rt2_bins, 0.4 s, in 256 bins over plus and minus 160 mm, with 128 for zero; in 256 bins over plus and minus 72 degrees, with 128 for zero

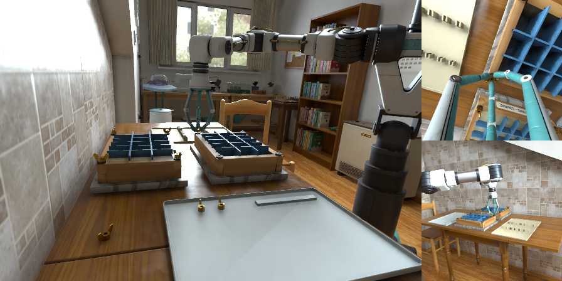R 375 -659 92, 1 0 -100, 82 57 0, 12, tips 0 -11 200, 12 5 199, -12 7 201. Base. Camera 1143 -177 288, -85 -47 -26, -49 87 5

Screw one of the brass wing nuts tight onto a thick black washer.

0 135 148 134 133 122 132 216 128 119 127 135 133 128 121 132 128 128 128 128
